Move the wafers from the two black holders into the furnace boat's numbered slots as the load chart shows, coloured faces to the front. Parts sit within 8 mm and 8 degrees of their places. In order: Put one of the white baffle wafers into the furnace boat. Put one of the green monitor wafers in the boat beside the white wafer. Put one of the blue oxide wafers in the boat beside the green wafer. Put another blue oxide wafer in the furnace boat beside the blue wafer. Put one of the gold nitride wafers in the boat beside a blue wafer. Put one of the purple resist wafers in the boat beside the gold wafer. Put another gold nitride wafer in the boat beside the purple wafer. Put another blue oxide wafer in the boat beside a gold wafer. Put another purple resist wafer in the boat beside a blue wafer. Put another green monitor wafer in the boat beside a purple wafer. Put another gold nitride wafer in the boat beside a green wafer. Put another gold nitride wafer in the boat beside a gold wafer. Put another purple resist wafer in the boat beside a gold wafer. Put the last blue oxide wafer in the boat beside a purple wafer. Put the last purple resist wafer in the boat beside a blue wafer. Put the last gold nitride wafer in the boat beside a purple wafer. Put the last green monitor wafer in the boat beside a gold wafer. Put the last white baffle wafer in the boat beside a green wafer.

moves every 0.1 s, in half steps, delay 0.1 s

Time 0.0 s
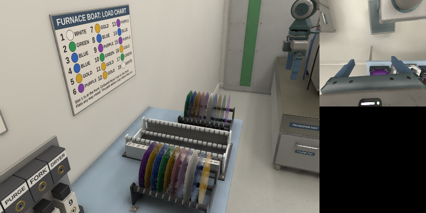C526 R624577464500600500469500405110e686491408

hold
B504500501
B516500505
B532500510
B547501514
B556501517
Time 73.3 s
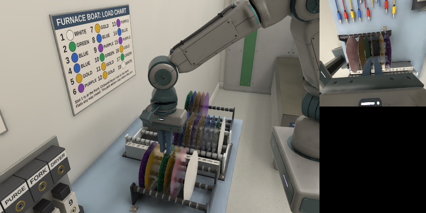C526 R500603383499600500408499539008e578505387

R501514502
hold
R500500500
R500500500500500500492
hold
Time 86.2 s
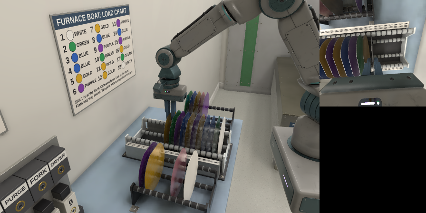C526 R506606439500600500408500538008e574505406

R515434524
R533444549
R550462572
R559480583
R562492588
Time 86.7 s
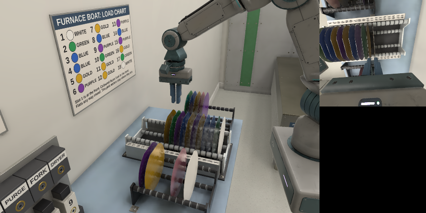C526 R514593450499600500408499539008e582500409

R563498590
R563502590
R563504590
R559510587
R553516579
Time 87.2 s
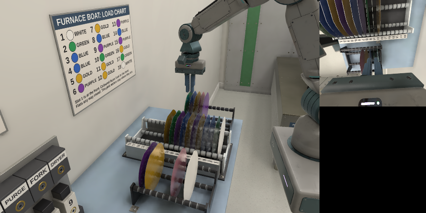C526 R529593472500600500408500539008e586498417

R542524560
R530528541
R516524521
R506516508
R501506502500502500500
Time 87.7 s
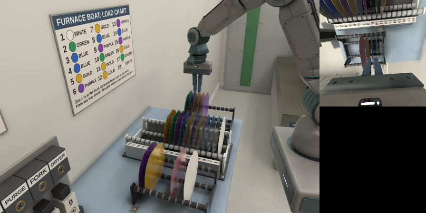C526 R537599484500600500408500538008e585500423

hold
hold
R502522499
R503542501
R503544501
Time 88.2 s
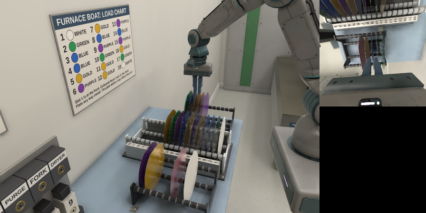C526 R538602484500600500408500539008e584500424

R501530502
R500516500
R500506500
hold
R500498500500500500492
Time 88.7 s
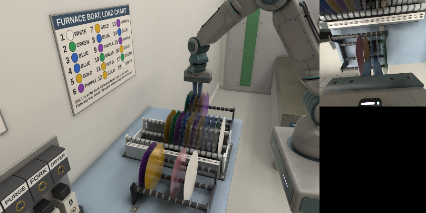C526 R538608484500600500408500539008e581502425

hold
hold
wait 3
R499484498
R498466495
R495438489
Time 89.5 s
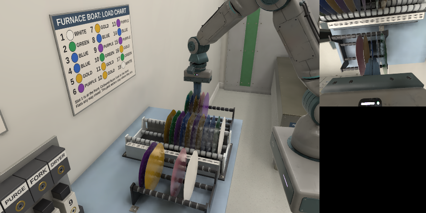C526 R537607484500600500408500539000e581502425

R492420482
R488404474
R486398469
R482398464
R474402461
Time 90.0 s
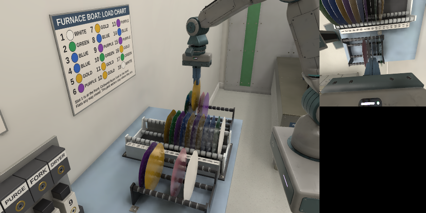C526 R535586479500600500408500539000e591497420

R462412454500498500500
R449424446
R434448437
R424472433
R417498432
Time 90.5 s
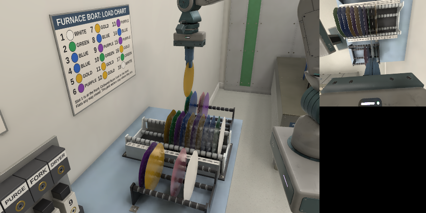C526 R525566467499600500408499539000e594495416

R419518431
R430542433
R445564437
R462582445e464518474
R474592452
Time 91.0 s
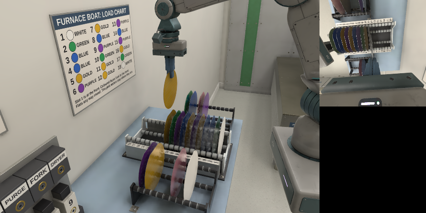C526 R507572450500600500408500539000e583499411

R484596464503502501500
R490592474
R494576483500500500500
R499558492
R499536498
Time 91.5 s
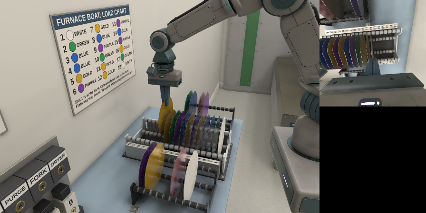C526 R502594441500600501408500539000e575504407

R500520500
hold
R500502500
hold
hold
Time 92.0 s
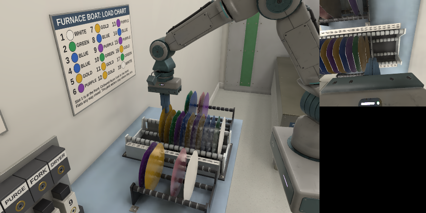C526 R502600441500600501408500539000e573505407

hold
R501516502
R501532502
R501536502
R500524500
R500512500
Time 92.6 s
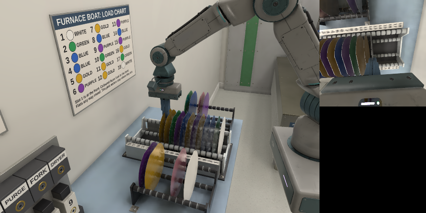C526 R502605441500600501408500539000e571507407

hold
hold
R500502500500500500510
R500502500500500500509
hold
hold
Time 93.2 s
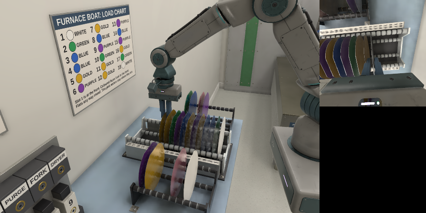C526 R502606441500600501408499539009e571507407

hold
hold
R500472500
R504446505
R525434522
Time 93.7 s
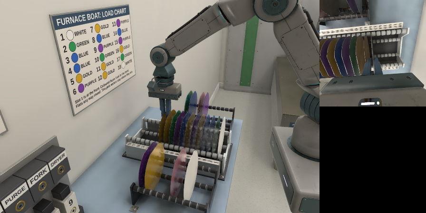C526 R502603441500600501408499539008e571507407

R551446545
R573464564
R582480575
R586492578
R586498579500500500500
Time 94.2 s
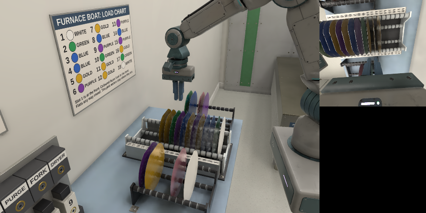C526 R517593454499600501408499539008e583499411

R587500577
R587504575
R583508572
R577514568
R560520556
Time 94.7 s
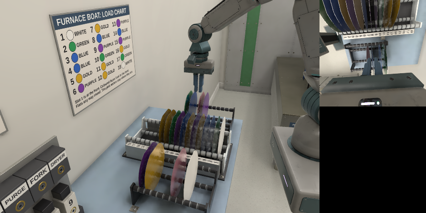C526 R538594473499600500408499539008e592496418

R543524537
R522522521
R510516507
R503508501
hold
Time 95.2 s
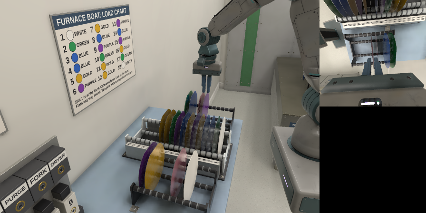C526 R546599480499600500408499539008e593496421

hold
R499522503
R499542503
R501546502
R500530500
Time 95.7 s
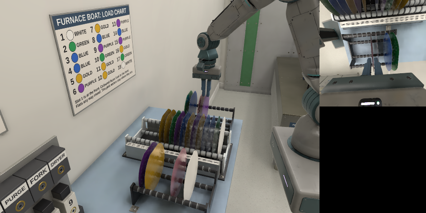C526 R546605481500600500408499539008e590497422

R502516499
hold
hold
R500498500500500500492
hold
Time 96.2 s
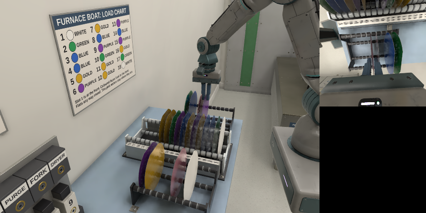C526 R546608480499600500408499539008e588498423

hold
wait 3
R499484498
R498464495
R495438489
R493420484
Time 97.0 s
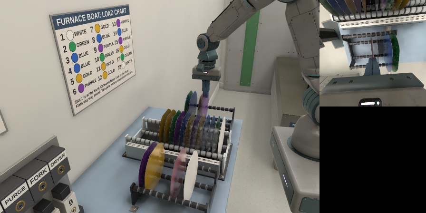C526 R546603480499600501408499539000e590497422

R487402477
R485396472
R482394469
R476398467
R462404464
